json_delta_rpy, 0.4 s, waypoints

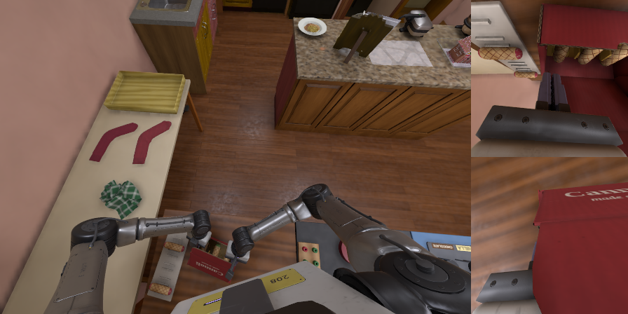R 44 38 973, -49 35 -80, 51 86 6, 2. L 151 186 973, -49 35 -80, -65 -76 6, 2. Base. Camera 214 -15 1805, 35 -10 -93, -26 -96 0

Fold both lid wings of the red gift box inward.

{"right": {"position": {"x": 0.3, "y": 0.8, "z": -0.8}, "rotation": {"roll": -0.2, "pitch": -0.3, "yaw": -0.4}, "grip": 0.26}, "left": {"position": {"x": 0.1, "y": 0.0, "z": 0.2}, "rotation": {"roll": -0.1, "pitch": -0.3, "yaw": 0.0}}, "base": {"forward": -0.1, "left": -0.1, "turn_left": 0.0}}
